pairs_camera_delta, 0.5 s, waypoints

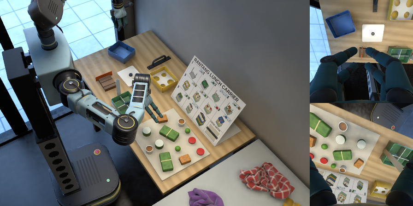R -56 41 1612, 0 63 78, -80 -47 37, 112, tips 19 -95 113, 19 94 113, -19 94 113, -19 -94 113. L -197 -439 1848, 0 63 78, 56 65 -52, 15, tips 19 15 131, 19 -15 131, -19 -15 131, -19 15 131. Base. Camera 2312, 0 -63 -78

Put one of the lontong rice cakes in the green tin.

R: position x=+0 y=+67 z=+83 thumb thumb_x=+0 thumb_y=+25 thumb_z=+16 index index_x=+0 index_y=-21 index_z=+14 middle middle_x=+0 middle_y=-21 middle_z=+13 ring ring_x=+0 ring_y=+21 ring_z=+13 | L: position x=+0 y=+0 z=+0 grip=+1 thumb thumb_x=+0 thumb_y=+1 thumb_z=+0 index index_x=+0 index_y=+0 index_z=+0 middle middle_x=+0 middle_y=+0 middle_z=+0 ring ring_x=+0 ring_y=+0 ring_z=+0 | base forward=+0 left=+0 turn_left=+0.0
